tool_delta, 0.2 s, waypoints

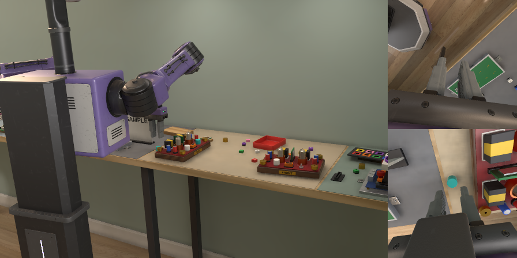R -187 527 1772, 0 100 -1, 86 -1 -51, 29. L -565 416 1771, 0 100 -1, -3 1 100, 23. Base. Camera 600, -1 28 96, 100 5 0

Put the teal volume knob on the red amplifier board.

R501499510501501500500 L500500500 B500500500
